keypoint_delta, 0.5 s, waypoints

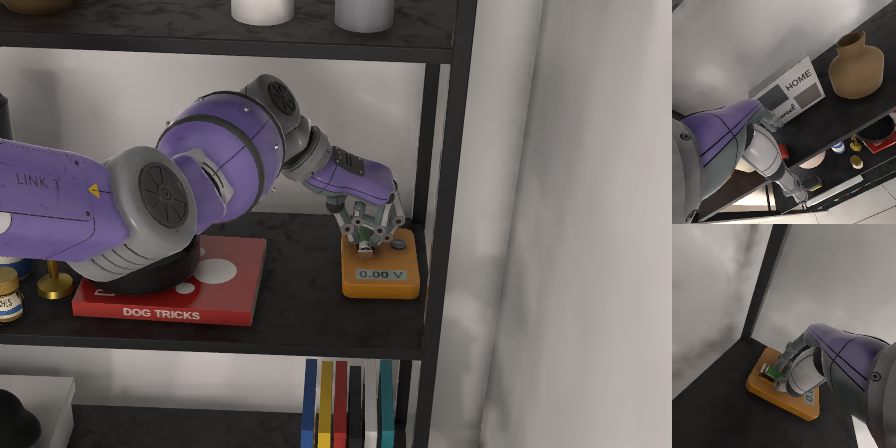R 59 667 1046, 12 98 15, 99 -12 2, 9, tips 15 33 124, 24 57 125, 6 57 125, -10 43 56. L -449 301 889, 0 100 0, -2 0 -100, 96, tips 15 12 123, 21 -106 124, 4 -106 125, -13 -107 122. Camera 707, 2 53 85, 100 -3 0

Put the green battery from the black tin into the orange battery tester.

R500501500494501500505499500t500496500i500503500m500503500r500500500 L500500500
